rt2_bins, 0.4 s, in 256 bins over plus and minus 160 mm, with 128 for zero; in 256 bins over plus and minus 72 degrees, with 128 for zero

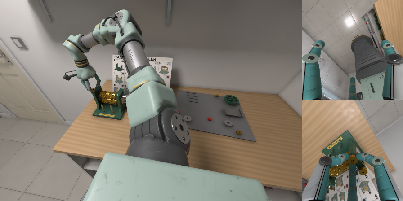R 472 -569 167, 0 0 -100, 40 -92 0, 22, tips 0 -19 147, 16 10 147, -17 9 147. L 452 11 433, 0 0 -100, 0 -100 0, 142, tips 0 82 147, 71 -41 147, -71 -41 147. Base. Head -80 42. Camera 41 -85 581, 13 -73 -67, -98 -18 0

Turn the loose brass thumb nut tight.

0 128 128 128 128 128 72 247 128 138 124 117 120 122 140 121 122 128 128 128 128 128 128 0 128 128 128 128 128 128 128 128 128 128 128 128 128 128
